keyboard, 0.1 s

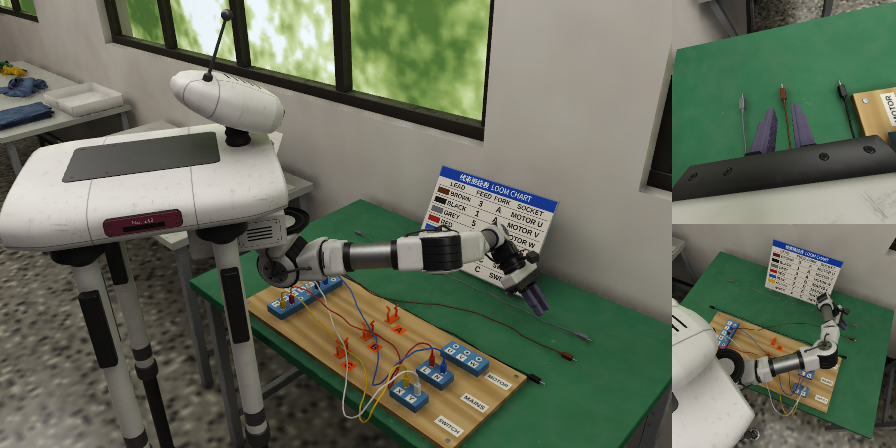R 495 957 1247, 49 71 -51, -70 -4 -72, 21. Base. Camera 1080, -2 48 88, 100 5 0

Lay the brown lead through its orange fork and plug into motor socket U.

> d7 f11 s5
